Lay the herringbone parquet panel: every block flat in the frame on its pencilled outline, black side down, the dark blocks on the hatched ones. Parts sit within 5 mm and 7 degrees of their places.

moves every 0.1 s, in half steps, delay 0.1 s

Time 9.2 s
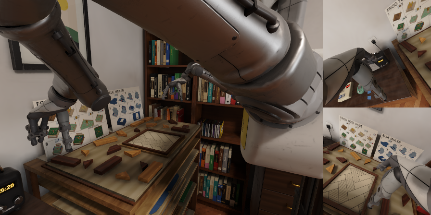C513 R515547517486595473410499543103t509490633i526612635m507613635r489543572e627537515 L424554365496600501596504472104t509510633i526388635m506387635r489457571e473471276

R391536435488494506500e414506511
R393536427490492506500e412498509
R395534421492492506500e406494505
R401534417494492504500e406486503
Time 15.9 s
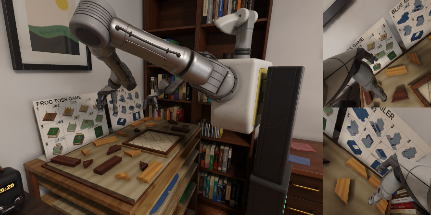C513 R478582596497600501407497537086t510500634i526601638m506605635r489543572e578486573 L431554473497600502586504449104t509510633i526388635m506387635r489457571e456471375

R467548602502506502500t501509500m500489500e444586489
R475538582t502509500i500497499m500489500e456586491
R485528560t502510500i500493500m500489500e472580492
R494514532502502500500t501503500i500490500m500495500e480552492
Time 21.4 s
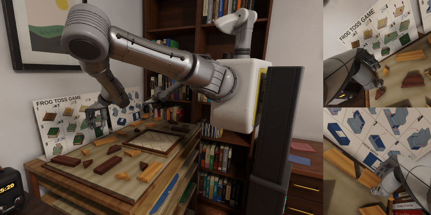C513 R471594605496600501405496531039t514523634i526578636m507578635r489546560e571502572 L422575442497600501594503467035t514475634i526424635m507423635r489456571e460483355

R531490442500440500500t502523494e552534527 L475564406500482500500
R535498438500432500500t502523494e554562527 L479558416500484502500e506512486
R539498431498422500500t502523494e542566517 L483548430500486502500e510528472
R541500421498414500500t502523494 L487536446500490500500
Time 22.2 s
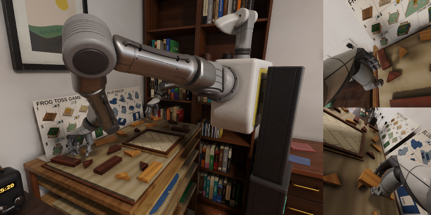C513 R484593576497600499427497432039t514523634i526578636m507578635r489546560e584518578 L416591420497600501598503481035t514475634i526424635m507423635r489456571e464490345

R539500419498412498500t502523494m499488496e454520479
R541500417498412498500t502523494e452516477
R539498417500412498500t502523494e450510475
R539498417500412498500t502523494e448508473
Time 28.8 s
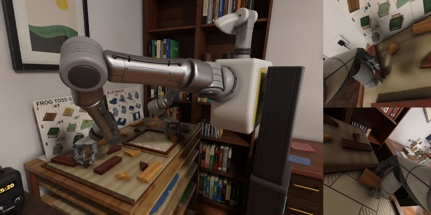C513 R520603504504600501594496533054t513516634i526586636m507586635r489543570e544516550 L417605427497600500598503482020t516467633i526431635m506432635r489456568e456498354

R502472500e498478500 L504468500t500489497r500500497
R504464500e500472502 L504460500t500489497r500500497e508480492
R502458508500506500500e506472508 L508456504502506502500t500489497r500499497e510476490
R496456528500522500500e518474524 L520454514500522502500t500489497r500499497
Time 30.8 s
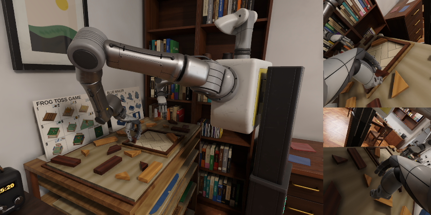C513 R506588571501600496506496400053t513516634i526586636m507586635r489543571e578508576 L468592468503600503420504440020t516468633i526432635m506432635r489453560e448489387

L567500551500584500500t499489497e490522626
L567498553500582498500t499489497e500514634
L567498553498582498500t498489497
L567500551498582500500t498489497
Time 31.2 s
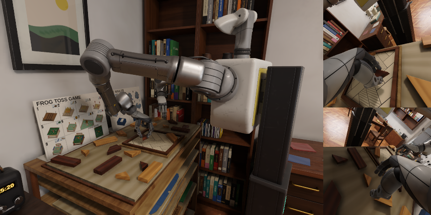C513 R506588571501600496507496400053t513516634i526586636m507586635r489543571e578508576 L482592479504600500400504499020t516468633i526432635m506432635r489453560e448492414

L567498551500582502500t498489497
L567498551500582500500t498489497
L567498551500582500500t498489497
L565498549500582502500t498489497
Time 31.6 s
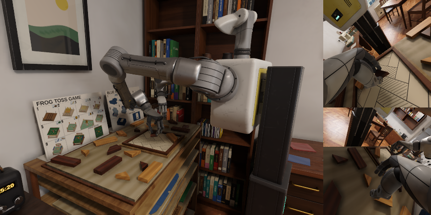C513 R506588571501600496507496400053t513516634i526586636m507586635r489543571e578507576 L496592490504600498418504557020t516468633i526432635m506432635r489453560e457494442

L565498549500582502500t498489497e578502623
L565498549500582500500t498489497
L565498547500582500500t498489497
L565498547500582502500t498489497
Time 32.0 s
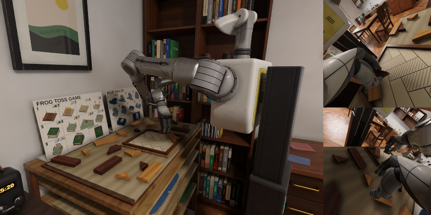C513 R506588571501600496507496400053t513516634i526586636m507586635r489543571e578507576 L508592500502600496460504592020t516468633i526432635m506432635r489453560e469494462

L565498547502580502500t498489497
L565498547502580500500t497489497
L559498543500576500500t497489497
L546498533502560502500t497489497e577494543
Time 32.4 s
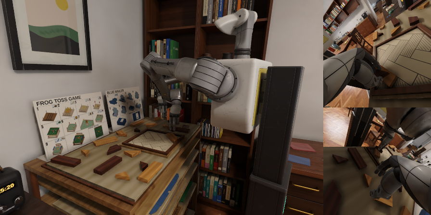C513 R506588571501600496507496400053t513516634i526586636m507586635r489543571e578507576 L522592511500600496520504598020t516468634i526432635m506432635r489453560e490494479

L530500520502540502500t497489497e554494527
L514498508502518500500t497489497
Lt497489497
R500498496 L498498496t497489497
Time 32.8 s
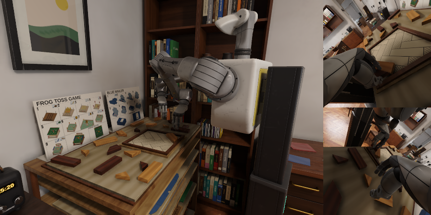C513 R506588571501600496507496400053t513516634i526586636m507586635r489543571e578508576 L527592515499600496544504590020t516468634i526432635m506432635r489453560e502492486

Lt497489497m501505498
Lt497489497
Lt497489497
L500498494t497489497
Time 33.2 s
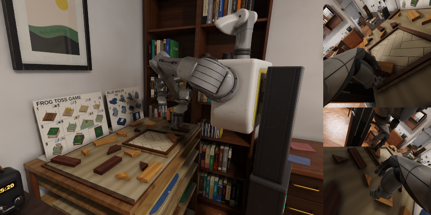C513 R506588571500600496507496400053t513516634i526586636m507586635r489543571e578508576 L527592515499600497544504590020t516468634i526432635m507432635r489453560e502492486

R500496494 Lt497489497
Lt497489497
Lt497489497
Lt497489497
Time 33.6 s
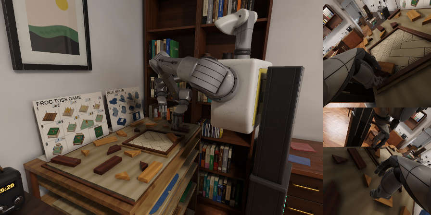C513 R506587571501600496507496400053t513516634i526586636m507586635r489543571e578507576 L527592515499600497544503590020t516468634i526432635m507432635r489453560e501492485

L502500496t497489497
L502510496t497489497
L502522494t497489497
L500528494t497489497
L500526496t497489497
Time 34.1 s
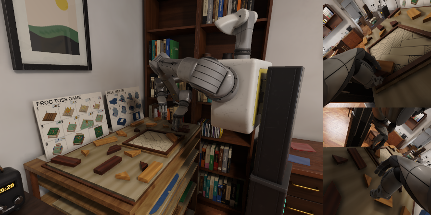C513 R506587571500600496507496400053t513516634i526586636m507586635r489543571e578507576 L527596514499600497543503590020t516468634i526432635m507432635r489453560e502495486

L500518494t497489497
L498508492t497489497
L496502490t496489497
L496498490t496489497
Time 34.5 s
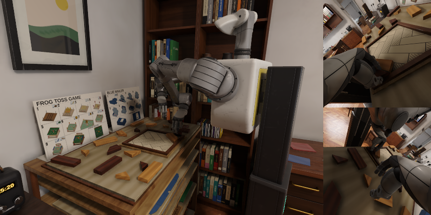C513 R506587571501600496507496400053t513516634i526586636m507586635r489543571e578507576 L527599513499600497544504590020t516468634i526432635m507432635r489453560e502497486

L498498490t496489497
L500500494t496489497
L500500496t496489497
L500500496t496489497
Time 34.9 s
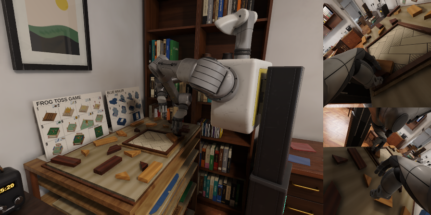C513 R506587571501600496507496400053t513516634i526586636m507586635r489543571e578507576 L526599512499600497544503590020t516468634i526432635m507432635r489453560e501497486

Lt496489497
Lt496489497
Lt496489497
Lt496489497
Lt497490498i499505499m500504499
Lt499496499i500502499m500502499
Lt500500499i500499500m500499500
Lt500501500
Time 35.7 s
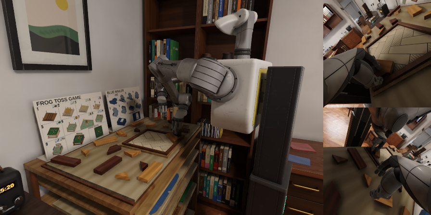C513 R506587571501600496507496400053t513516634i526586636m507586635r489543571e578507576 L526600512499600497544503590021t515469634i526432635m507432635r489453560e501497486

Li500499500m500499500
Lt500501500i500499500m500499500
Lt500502500i500498500m500498500
Lt499506500i500492500m500492500r500501502
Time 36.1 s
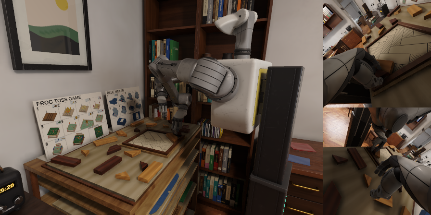C513 R506587571501600496507496400053t513516634i526586636m507586635r489543571e578507576 L526600512499600497544503590025t515471634i526430635m507430635r489453560e501497486

Lt499509500i500490500m500489500r500503506
Lt498511500i500488500m500488500r500503507
Lt499509500i499491500m499491500r500502507
Lt499505500r500501505
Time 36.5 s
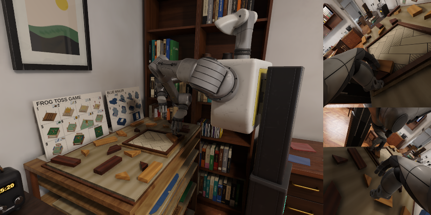C513 R506587571501600496507496400053t513516634i526586636m507586635r489543571e578507576 L526600512499600497544503590049t513482634i526417635m507417635r489456567e501497486

hold
Li500499500r500500502
hold
L500488498
L500476498
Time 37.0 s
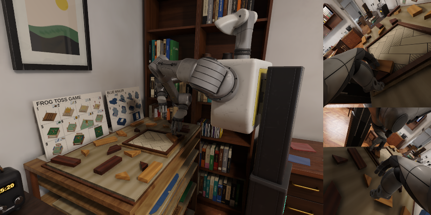C513 R506587571501600496507496400053t513516634i526586636m507586635r489543571e578507576 L526599512499600497544504590053t513484634i525415635m507414635r489457571e501497486

L500466496
L500462496
L490470492500486500500
L478484484500468500500
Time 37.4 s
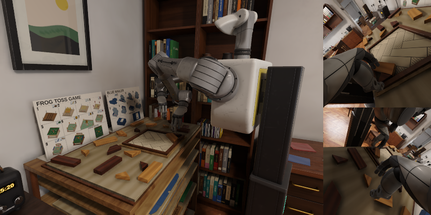C513 R506587571500600496507496400053t513516634i526586636m507586635r489543571e578507576 L526592512499600497542503590053t513484634i525415635m507414635r489457571e498492484

L460494475500446500500
L444498467500426500500e423514455
L437500463500416500500e413514441
L439500463500416498500e411516431
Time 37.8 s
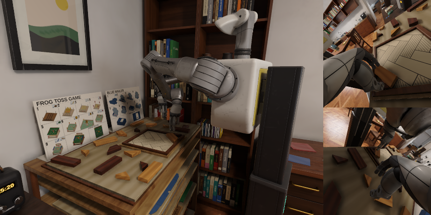C513 R506587571500600496507496400053t513516634i526586636m507586635r489543571e578507576 L517591507500600497498503600053t513484634i525415635m506414635r489457571e483493474

L439500463500416498500e413516423
L439498463500416500500
L439498463500416500500
L437498463500416498500
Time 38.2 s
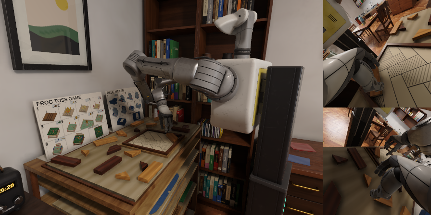C513 R506587571500600496507496400053t513516634i526586636m507586635r489543571e579507576 L504591500502600497439503579053t513484634i525415635m506414635r489457571e465494456

L437500461500416498500
L439500461500416500500
L439498463502416500500e452500389
L439498463502416500500e462494388
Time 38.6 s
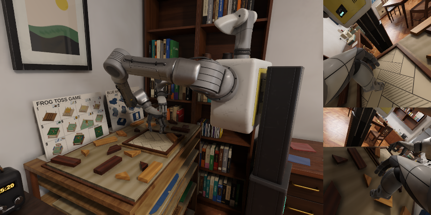C513 R506587571501600496507496400053t513516634i526586636m507586635r489543571e579507576 L490592492503600498404503527054t513484634i525415635m506414635r489457571e452494431

L439498463502416500500
L441498463502416500500
L442498465502418500500
L442500465502418500500
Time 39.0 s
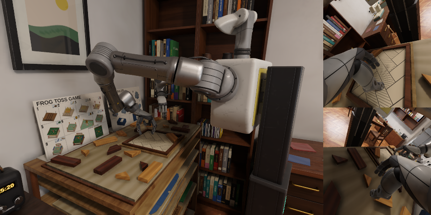C513 R506587571501600496507496400053t513516634i526586636m507586635r489543571e579507576 L477591485503600501407503464054t513484634i525415635m506414635r489457571e447492406

L442500465500416500500
L442498465500416500500
L444498465502418502500
L444498465502416502500
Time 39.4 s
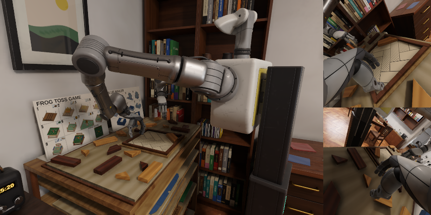C513 R506587571501600496507496400053t513516634i526586636m507586635r489543571e578507576 L463592477503600502447503416054t513484634i525415635m506414635r489457571e448490386

L442498467500416502500
L444496467500418502500
L444498469500418502500
L444498469500416502500e506490486
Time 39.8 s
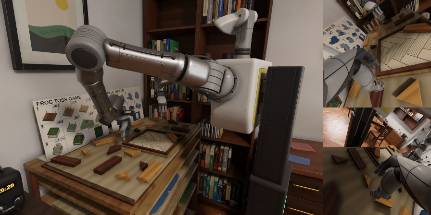C513 R506587571501600496507496400053t513516634i526586636m507586635r489543571e578507576 L450591470501600504508503400054t513484634i525415635m506414635r489457571e451485376

L444498469500416502500e502510480
L444498467500418502500e500530478
L454498473498432504500e498536484
L468500480498450504500e496536492
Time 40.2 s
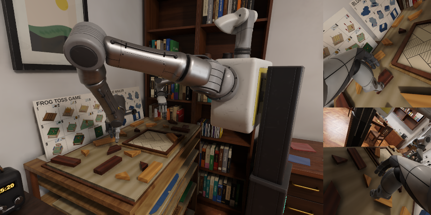C513 R506587571501600496507496400053t513516634i526586636m507586635r489543571e578508576 L437591463499600503564503424054t513484634i525415635m506414635r489457571e452489370

L484498490498472502500e494522500
L496496498500490502500
hold
hold
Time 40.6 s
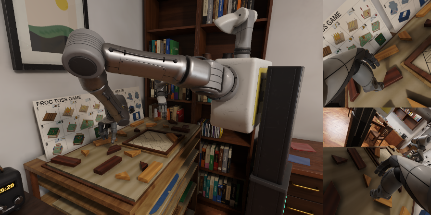C513 R506587571501600496507496400053t513516634i526586636m507586635r489543571e578507576 L433591461498600503577504437054t513484634i525415635m506414635r489457571e451492369

hold
hold
L504498502
L504498504
hold
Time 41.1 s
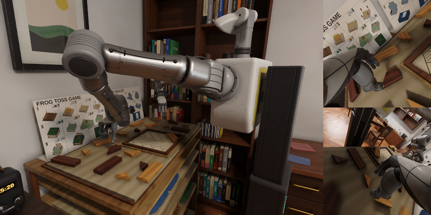C513 R506587571501600496507496400053t513516634i526586636m507586635r489543571e578507576 L434591461497600503577504436054t513484634i525415635m506414635r489457571e451492369

hold
hold
L516514512
L528530524
L528536526
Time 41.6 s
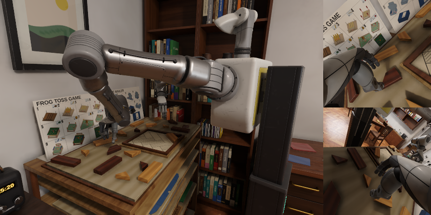C513 R506587571501600496507496400053t513516634i526586636m507586635r489543571e578507576 L436594463497600503577504436054t513484634i525415635m506414635r489457571e449495373

L520534518
L512532508
L506530502
L504526498e496518518
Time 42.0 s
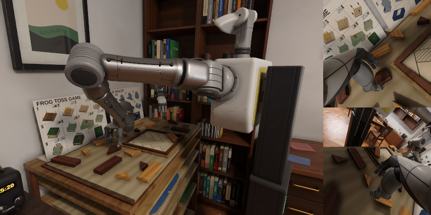C513 R506587571501600496507496400053t513516634i526586636m507586635r489543571e578507576 L439601466497600502577504436054t513484634i525415635m506414635r489457571e448500377

L502518500
L502508500
hold
hold
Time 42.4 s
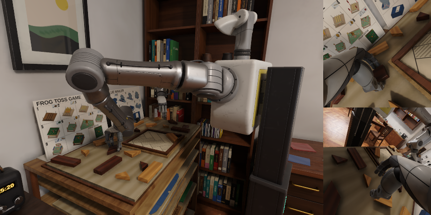C513 R506587571501600496507496400053t513516634i526586636m507586635r489543571e579508576 L439605466497600503577504436054t513484634i525415635m506414635r489457571e447502378

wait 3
Lt501496500i500503500m500503500
Lt501495500i500505500m500505500
Lt501495500
Lt501496500i500505500m500505500
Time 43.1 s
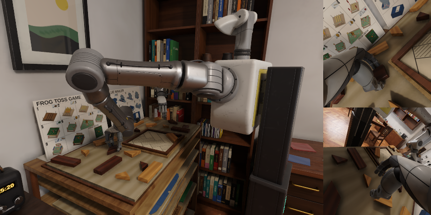C513 R506587571501600496507496400053t513516634i526586636m507586635r489543571e578508576 L439605466497600503577504436046t514480634i525418635m506418635r489457571e447502378

Lt501497500i500504500m500505500
Lt500501500i500504500m500505500
Lt500496500i500501500m500501500
Lt501488498i500503499m500503498r500500498
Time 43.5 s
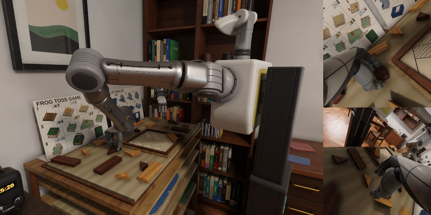C513 R506587571501600496507496400053t513516634i526586636m507586635r489543571e578508576 L439605466497600503577504436042t514480634i525421635m506421635r489457571e447502378

Lt502479496i499506499m500506498r500500497
Lt502480495i499508498m500508497r500500497
L502492500t501480496i499511498m500511497r500500497
L502480500t501481496r500500497
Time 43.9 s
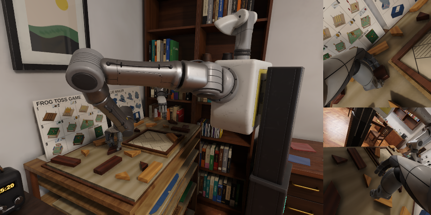C513 R506587571501600496507496400053t513516634i526586636m507586635r489543571e578508576 L439605466497600503577504436040t514476634i525421635m507421635r489457568e447502378

L502466500t501481496r500500497
L502458498498502500500t501480495r500500497
L508456500498510500500t501480495r500499497
L518456502500526500500t501480495r500499497
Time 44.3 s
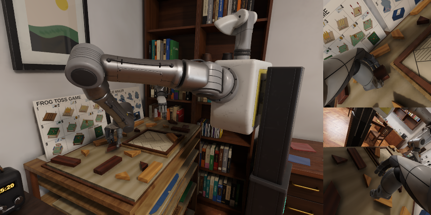C513 R506587571501600496507496400053t513516634i526586636m507586635r489543571e578508576 L439599466497600502577504436039t514477634i526422635m507422635r489457565e448498377

L532466504500546500500t501480495e510472480
L544482503500566500500t501480495r500499498e508476482
L550494503500578500500t501480495e506484490
L552500503500582498500t501480495r500499499
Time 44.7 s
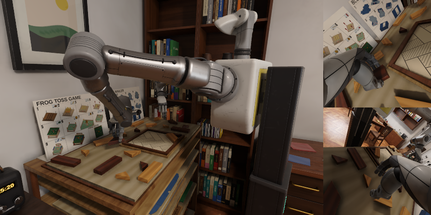C513 R506587571501600496507496400053t513516634i526586636m507586635r489543571e578507576 L445592467498600503552504415039t514477634i526422635m507422635r489455562e450492372

L554500505500582498500t501480495r500498499
L554498507500582498500t501480495
L554498505500582498500t501480495
L554498505500582500500t501480495
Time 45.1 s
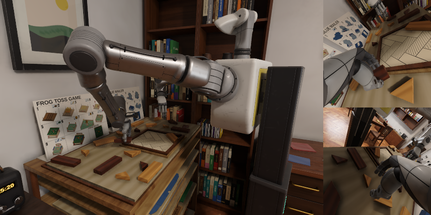C513 R506587571501600496507496400053t513516634i526586636m507586635r489543571e578508576 L457593468500600504486504401039t514477634i526422635m507422635r489453560e450487376

L554500505500582500500t501480495
L554500507498582498500t501480495e487500574
L554498507498582498500t501480495e487518568
L554500503498582500500t502480495e487534560
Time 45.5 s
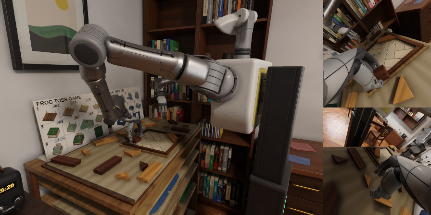C513 R506587571501600496507496400053t513516634i526586636m507586635r489543571e578507576 L467592470502600504437504422039t514477634i526422635m507422635r489453560e449484387

L554502503498582500500t502480495e487540562
L552500505498582500500t502480495
L554500505498582500500t502480495
L556500507498582500500t502480495
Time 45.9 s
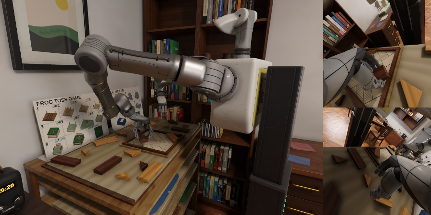C513 R506587571501600496507496400053t513516634i526586636m507586635r489543571e578507576 L480592471503600502402503480039t514477634i526422635m507422635r489453560e447490404

L556498507498582500500t502480495
L556498507498582500500t502480495
L556500507498584500500t502480495
L554500505498584500500t502480495e536496614
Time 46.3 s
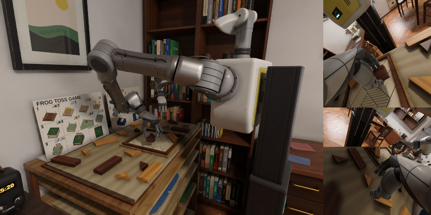C513 R506587571501600496507496400053t513516634i526586636m507586635r489543571e578507576 L491592472504600500408503540039t514477634i526422635m507422635r489453560e450490425

L554500505498582502500t502480495
L556498507498582502500t502480495
L550498505498572500500t502480495
L538500501500556500500t502480495
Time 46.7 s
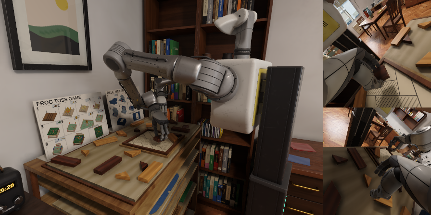C513 R506587571501600496507496400053t513516634i526586636m507586635r489543571e578507576 L502592474502600497448504585039t514477634i526422635m507422635r489453560e460488446

L524500500500534500500t502480495
L510498498500514500500t502480495
Lt502480495
Lt502480495
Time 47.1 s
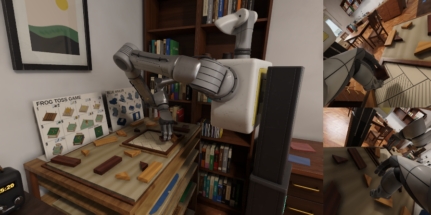C513 R506587571500600496507496400053t513516634i526586636m507586635r489543571e578507576 L507593474501600497468504595039t514477634i526422635m507422635r489453560e463488451

Lt502480495
Lt502480495
Lt502480495
L500500494t502480495
Lt502480495
